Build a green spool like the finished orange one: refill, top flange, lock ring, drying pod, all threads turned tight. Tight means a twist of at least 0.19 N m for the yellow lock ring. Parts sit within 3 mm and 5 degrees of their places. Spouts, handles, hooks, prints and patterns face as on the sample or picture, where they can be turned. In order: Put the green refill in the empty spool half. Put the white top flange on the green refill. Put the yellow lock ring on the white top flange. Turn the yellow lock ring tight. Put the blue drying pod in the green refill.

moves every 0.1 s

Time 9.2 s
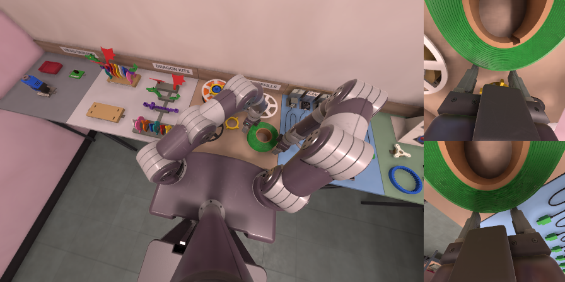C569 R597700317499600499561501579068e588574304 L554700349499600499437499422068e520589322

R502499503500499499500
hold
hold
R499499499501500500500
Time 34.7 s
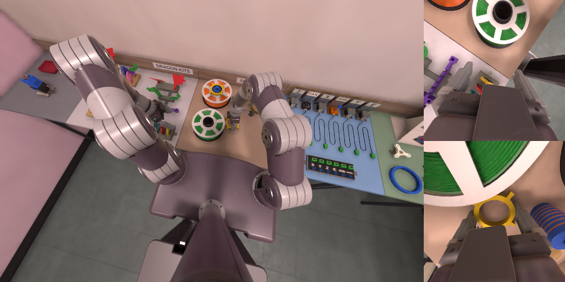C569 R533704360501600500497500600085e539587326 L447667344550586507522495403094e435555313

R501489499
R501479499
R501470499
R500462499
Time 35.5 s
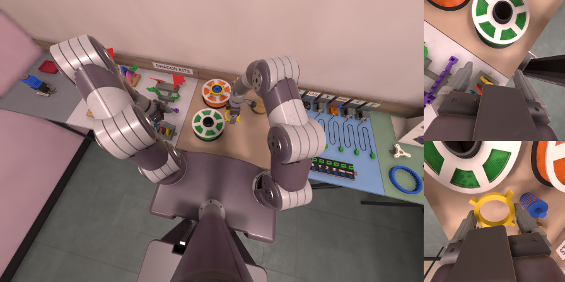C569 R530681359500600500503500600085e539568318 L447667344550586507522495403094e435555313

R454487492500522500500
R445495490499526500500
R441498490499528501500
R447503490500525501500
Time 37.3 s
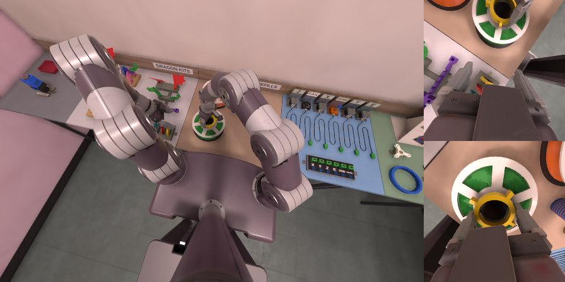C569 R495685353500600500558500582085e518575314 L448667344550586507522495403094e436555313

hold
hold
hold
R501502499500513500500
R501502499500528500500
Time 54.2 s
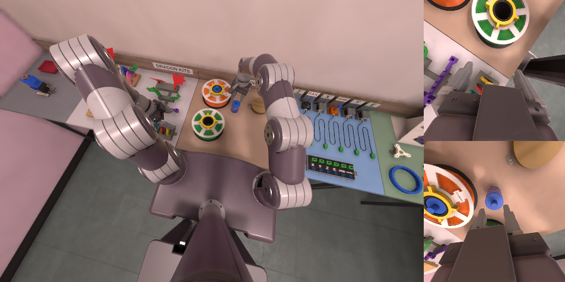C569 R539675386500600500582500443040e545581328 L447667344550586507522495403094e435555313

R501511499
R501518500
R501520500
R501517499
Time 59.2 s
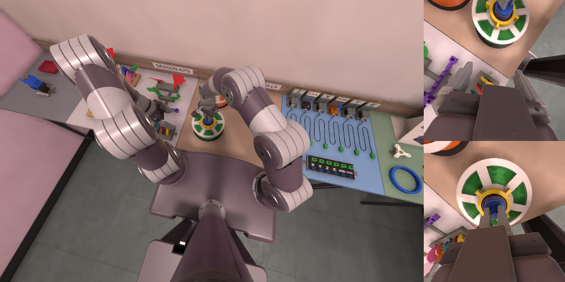C569 R495678354500600500582500443017e519572313 L448667344550587507522495403094e436555313

R501515499
R501508498
R501503498
hold
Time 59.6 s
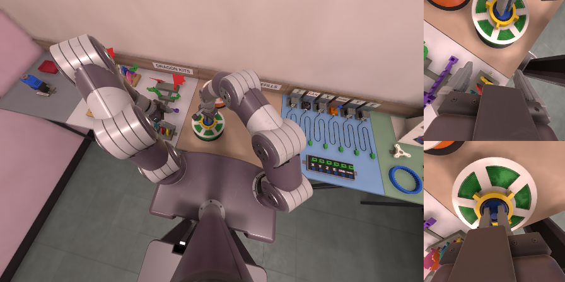C569 R495684354500600500582500443017e518575314 L448667344550587507522495403094e436555313

hold
R501500499500500500510
R501500499500500500508
hold
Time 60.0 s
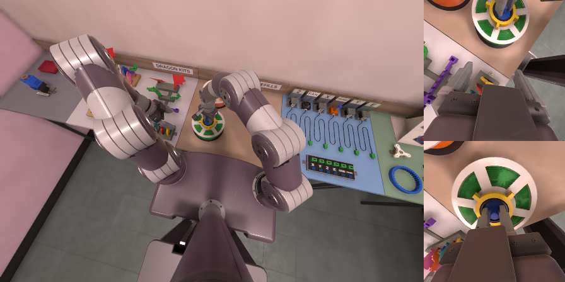C569 R495685354500600500583500444025e518575314 L448667344550586507522495403094e436555313

hold
R500496499
R500491499
R502484497
R506476496
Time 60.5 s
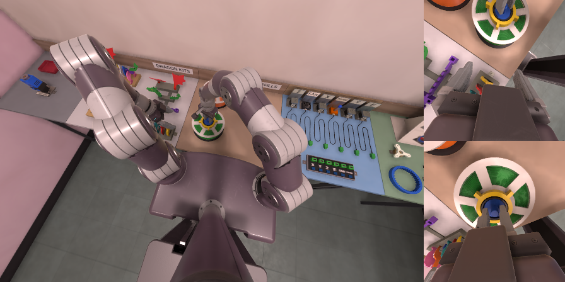C569 R495681353500600500583500444025e519573313 L448667344550586507522495403094e436555313

R514471492500502500500
R524470485500504500500
R531473479500505500500
R535475477499506499500
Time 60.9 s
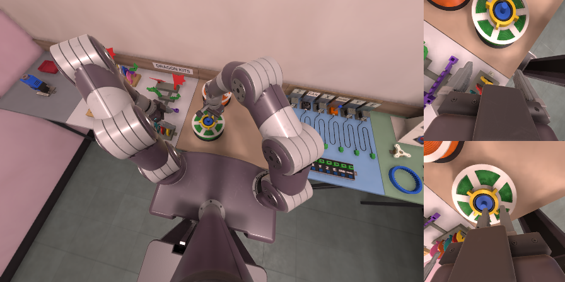C569 R504669348499600501580501440025e526560307 L448667344550586507522495403094e436555313

R532480479499506499540
R524486485499504499540
R514492491499502500540
R506497495499501500529
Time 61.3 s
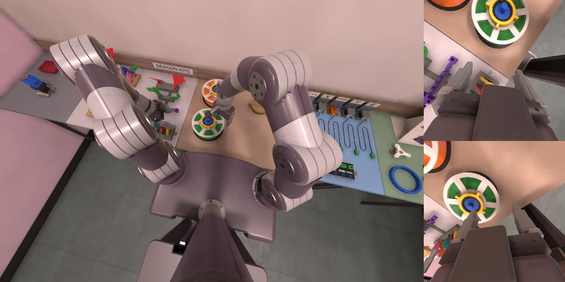C569 R514663342499600500576500435080e532553302 L447667344550586507522495403094e435555313

R502499498
R501500499500500499500
R501499499
hold
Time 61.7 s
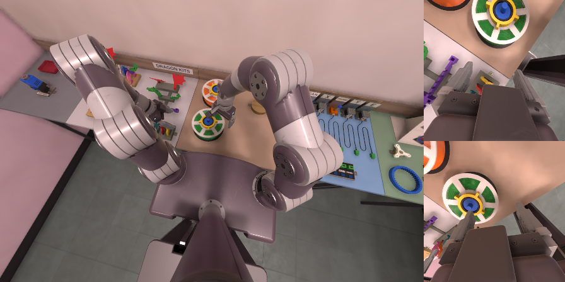C569 R514663342500600500576500435094e532553302 L447667344550586507522495403094e436555313

hold
hold
hold
hold
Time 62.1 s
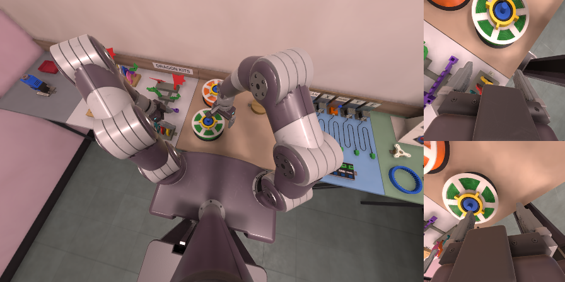C569 R514663342500600500576500435094e532553302 L447667344550587507522495403094e436555313

hold
hold
hold
hold
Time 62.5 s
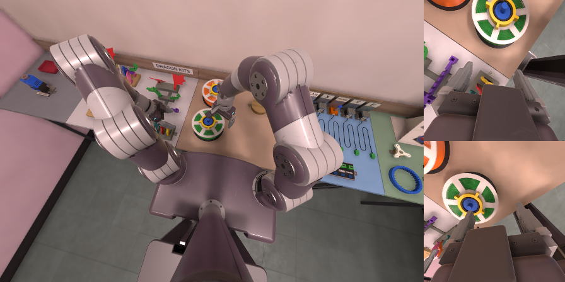C569 R514663342500600500576500435094e532553302 L447667344550586507522495403094e436555313

done
